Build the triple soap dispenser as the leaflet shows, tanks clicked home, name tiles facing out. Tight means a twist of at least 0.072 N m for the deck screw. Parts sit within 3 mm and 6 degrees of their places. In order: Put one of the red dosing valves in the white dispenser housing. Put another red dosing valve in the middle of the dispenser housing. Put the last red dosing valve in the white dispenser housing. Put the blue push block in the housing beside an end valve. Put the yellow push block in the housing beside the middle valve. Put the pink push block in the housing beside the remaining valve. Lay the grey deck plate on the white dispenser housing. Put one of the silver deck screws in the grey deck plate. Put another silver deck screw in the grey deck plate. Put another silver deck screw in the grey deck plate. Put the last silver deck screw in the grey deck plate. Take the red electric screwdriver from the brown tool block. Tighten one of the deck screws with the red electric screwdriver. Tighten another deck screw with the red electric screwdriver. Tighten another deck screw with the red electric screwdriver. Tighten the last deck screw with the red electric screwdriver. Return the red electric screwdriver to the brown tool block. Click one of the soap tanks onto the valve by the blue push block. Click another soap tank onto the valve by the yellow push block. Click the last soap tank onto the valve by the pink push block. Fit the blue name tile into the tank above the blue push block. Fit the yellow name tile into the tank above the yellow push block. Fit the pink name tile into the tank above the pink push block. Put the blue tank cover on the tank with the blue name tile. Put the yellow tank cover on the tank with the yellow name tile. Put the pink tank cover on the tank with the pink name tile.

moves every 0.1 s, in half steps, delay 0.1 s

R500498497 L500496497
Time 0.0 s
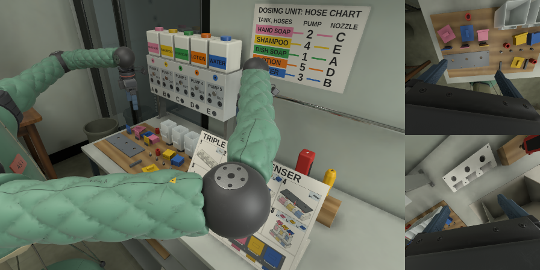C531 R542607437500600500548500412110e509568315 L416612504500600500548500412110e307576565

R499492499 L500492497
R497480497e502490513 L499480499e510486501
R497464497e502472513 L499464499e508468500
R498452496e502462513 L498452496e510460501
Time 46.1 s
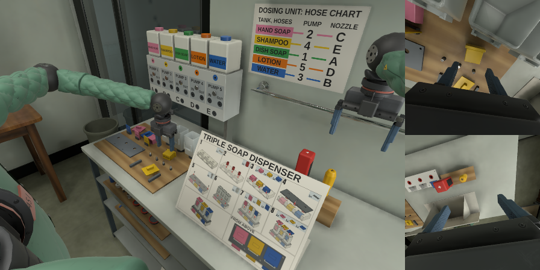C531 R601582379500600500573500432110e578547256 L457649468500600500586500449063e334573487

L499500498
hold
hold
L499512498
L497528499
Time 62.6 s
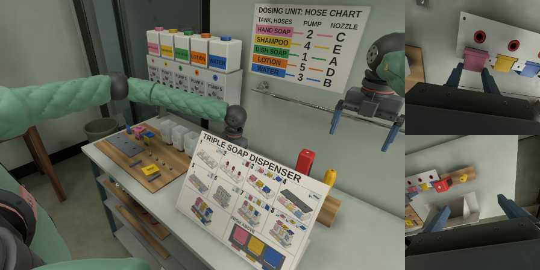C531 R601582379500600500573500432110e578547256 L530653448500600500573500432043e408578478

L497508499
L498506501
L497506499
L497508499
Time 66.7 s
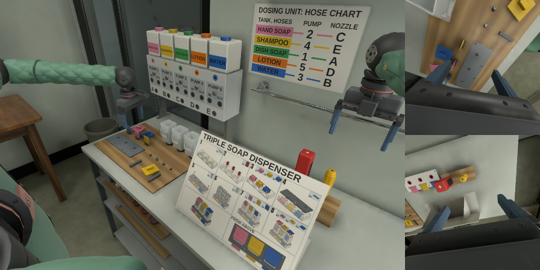C531 R600582379500600500573500432110e578547256 L415630493500600500448500414097e293562474

L417566532500528500500
L447574520501518502500
L473564508501510502500
L489544501
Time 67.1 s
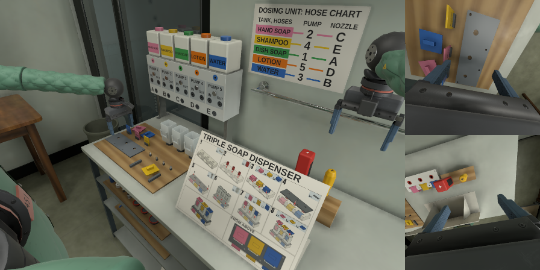C531 R600582379500600500573500432110e578547256 L399645499500600499433499426097e280565466

L497522499
hold
hold
L501496497
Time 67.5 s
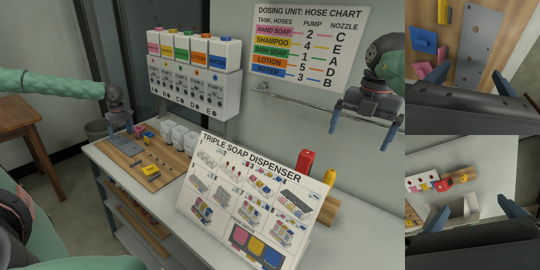C531 R600582379500600500573500432110e578547256 L398650499500600500433499426097e280566466

hold
hold
hold
L502496495
L503496494
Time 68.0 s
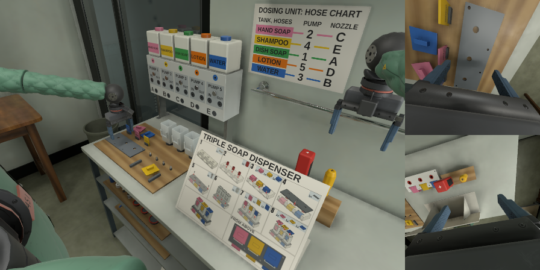C531 R600582379500600500573500432110e578547256 L399650499500600500433500426097e280566466

hold
hold
hold
L499514498
L499534498
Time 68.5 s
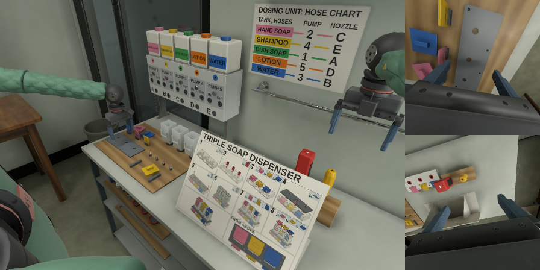C531 R600582379500600500573500432110e578547256 L399650499500600500433500426097e280566466

L499546498e521508513
L499548498e521508513
L499540498e521508513
L498528496
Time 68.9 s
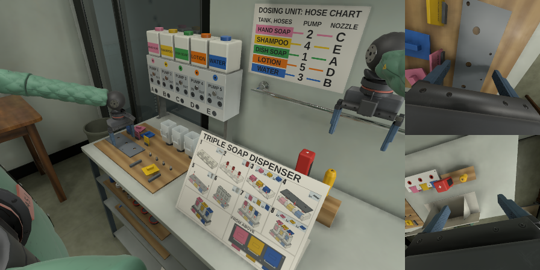C531 R600582379500600500573500432110e578547256 L399660499500600500433499426097e282567467

L501510497
L501502497
hold
hold
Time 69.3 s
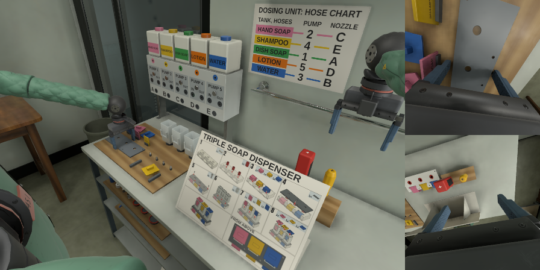C531 R600582379500600500573500432110e578547256 L399664499500600500433500426097e283568468

L499496498502500499460
L499496498502500499460
L501496497500500500460
L501496497500500500460
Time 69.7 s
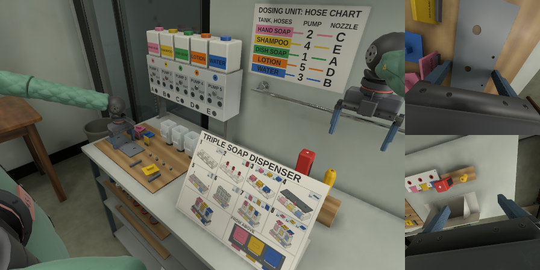C531 R600582379500600500573500432110e578548256 L399664499500600500433500426087e283568468

L501494497500500500490
L503478496500502500490
L510458492500502500490
L525440479
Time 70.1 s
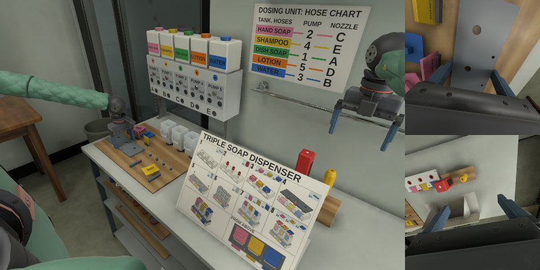C531 R600582379500600500573500432110e578548256 L399663499500600500432500426087e283568468

L542428468
L556428460500502500500
L564434455500504500500
L572444453
